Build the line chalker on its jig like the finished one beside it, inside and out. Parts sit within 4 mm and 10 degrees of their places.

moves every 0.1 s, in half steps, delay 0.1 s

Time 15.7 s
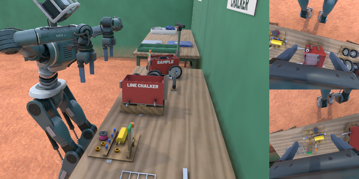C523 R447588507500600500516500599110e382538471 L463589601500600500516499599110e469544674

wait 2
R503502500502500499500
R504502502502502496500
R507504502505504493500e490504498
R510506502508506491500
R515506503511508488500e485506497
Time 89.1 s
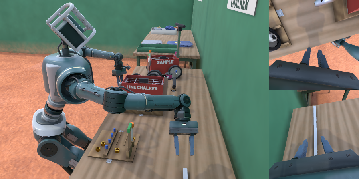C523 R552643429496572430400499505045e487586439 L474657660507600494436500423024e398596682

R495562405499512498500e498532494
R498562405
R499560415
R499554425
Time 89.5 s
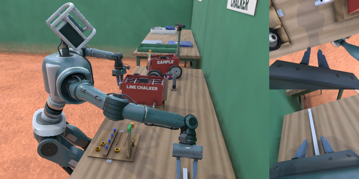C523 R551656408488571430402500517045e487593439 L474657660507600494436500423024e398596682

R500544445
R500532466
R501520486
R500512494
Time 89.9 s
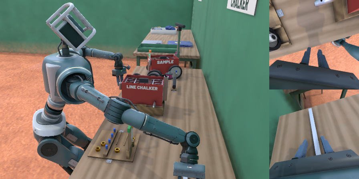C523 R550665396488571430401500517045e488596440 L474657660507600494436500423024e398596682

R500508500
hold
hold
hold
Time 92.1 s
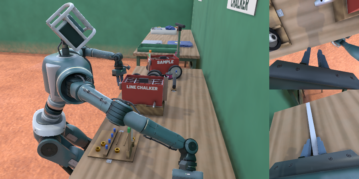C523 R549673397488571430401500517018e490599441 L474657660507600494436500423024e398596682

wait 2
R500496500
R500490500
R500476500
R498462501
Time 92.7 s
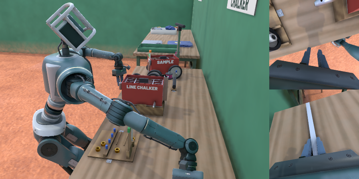C523 R550672397488571431402500517018e490599441 L474657660507600494436500423024e398596682

R500448506
R500438513503500500500
R500434531507500499500
R500438552512500498500
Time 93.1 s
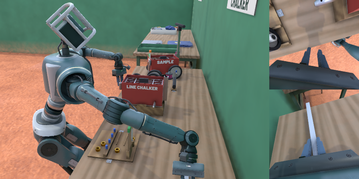C523 R550663398488571431401500517018e486596438 L474657660507600494436500423024e398596682

R500444578516500497500
R501450594521500498500
R503450602526500497500
R501450607526500497500
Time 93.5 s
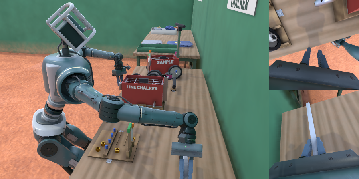C523 R550651412490579439401500517018e483592435 L474657660507600494436500423024e398596682

R501450607525500495500
R501452607525500495500
R502450608526500497500
R502450611526500497500
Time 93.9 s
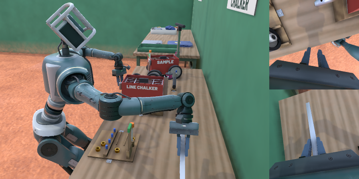C523 R550641434493589454401501517018e483590435 L474657660507600494436500423024e399596682

R502448611526500497500
R501450607524500498500
R501450609526500497500e522474523
R502450608525500495500
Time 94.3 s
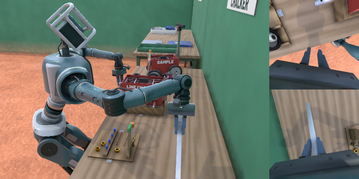C523 R550630456495596471401500517018e487587439 L474657660507600494436500423024e399596682

R501448607525500495500
R501448607525498495500
R501446609526498497500
R501448607526500497500
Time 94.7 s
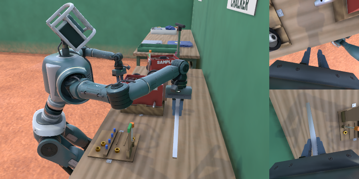C523 R551620479498599488401500517018e491582444 L474657660507600494436500423024e398596682

R501446607526500497500
R501446607525500495500
R502446608525500495500
R501446607525500495500e522474542
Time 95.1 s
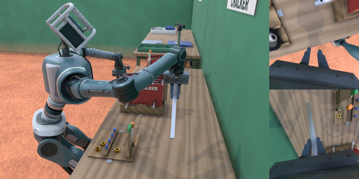C523 R551609501501600506401500517018e496578451 L474657660507600494436500423024e398596682

R500446605523500496500e518470543
R499444608526500497500
R501444607526498497500
R501446607525498495500
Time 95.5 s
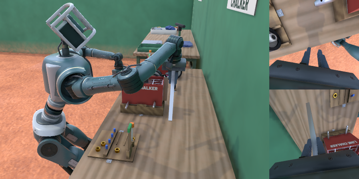C523 R551598523504597523402500517018e501572460 L474657660507600494436500423024e398596682

R501446607525500495500
R500444605525500495500
R500442605526500497500
R501444604525500495500
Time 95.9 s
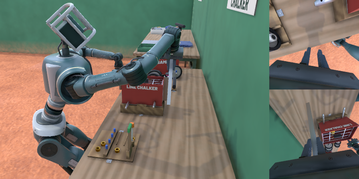C523 R551587545507592539401500517018e504569472 L474657660507600494436500423024e398596682

R501444604525500495500
R500444605525500495500
R500444605526500497500
R501444604525500495500
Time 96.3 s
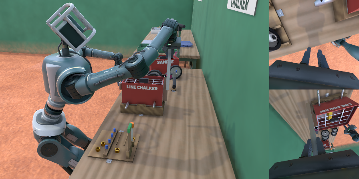C523 R552574570509582556401500517018e507564488 L474657660507600495436500423024e398596682

R502450592523500496500
R499458579520500496500
R500474555514500498500
R501488536509500498500
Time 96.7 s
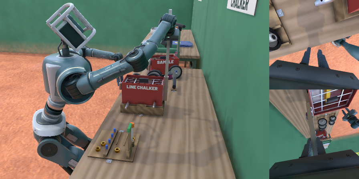C523 R552565587511573567401500517018e506563498 L474657660507600494436500423024e398596682

R501500517
R500506506
hold
R500502497
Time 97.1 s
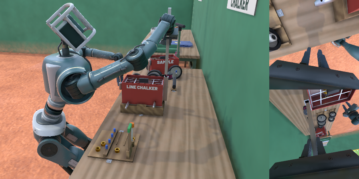C523 R552565592512570570401500517018e506563501 L474657660507600494436500423024e398596682

hold
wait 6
R500500500
R500504500502500499500
R502508499503500500500
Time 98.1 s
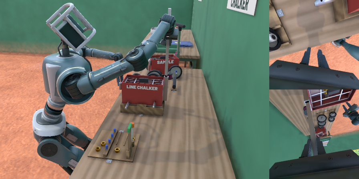C523 R552565591512570570401500517018e506563500 L474657660507600494436500423024e398596682

R502508496
R502508496
R500510497
R500512500
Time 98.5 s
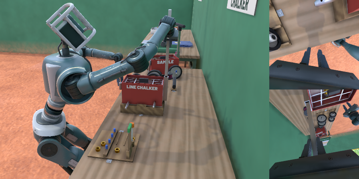C523 R552567591512570571401500517018e507564499 L474657660507600494436500423024e398596682

R500512500
R500510500
R500508500
R500508500
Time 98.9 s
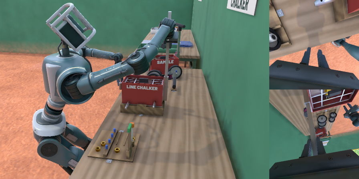C523 R552570591512570571401500517018e508566497 L474657660507600494436500423024e398596682

R500506500
R500504500
hold
hold
